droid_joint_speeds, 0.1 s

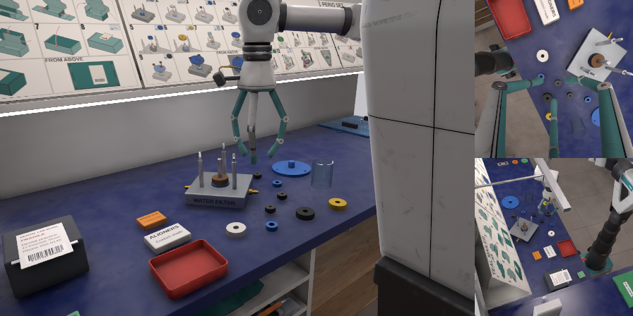R joints 84 50 -82 107 -93 94 -75, 463 -170 166, 0 0 -100, 65 -76 0, 54, tips 0 -33 199, 29 17 199, -29 17 199. Torso joints 452. Base. Camera -56 272 408, 75 -56 -35, -60 -80 -2

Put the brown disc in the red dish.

[0.03, -0.38, 0.03, -0.96, -0.04, 0.00, -0.59, 0.69, 0.000, 0.000, 0.000, 0.000, 0.000, 0.000, 0.000, 0.000, 0.000, 0.000, 0.000, 0.000, 0.00]
